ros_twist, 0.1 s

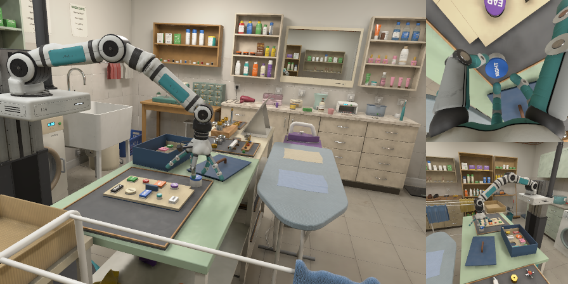R 714 160 66, -7 0 -100, -7 100 0, 57, tips 0 -37 147, 113 -36 129, 22 29 147, -21 29 146, -113 -36 129. Base. Camera 1086 -906 519, -27 92 -27, 95 30 7

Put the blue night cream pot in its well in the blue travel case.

twist: {linear: {x: 0.000, y: 0.000, z: -0.055}, angular: {x: 0.00, y: 0.00, z: 0.00}}
gripper: {position: 0.057}
thumb: {thumb_x: 0.000, thumb_y: 0.000, thumb_z: 0.000}
index: {index_x: 0.000, index_y: 0.000, index_z: 0.000}
middle: {middle_x: 0.000, middle_y: 0.000, middle_z: 0.000}
ring: {ring_x: 0.000, ring_y: 0.000, ring_z: 0.000}
little: {little_x: 0.000, little_y: 0.000, little_z: 0.000}
cmd_vel: {linear: {x: 0.000, y: 0.000}, angular: {z: 0.00}}
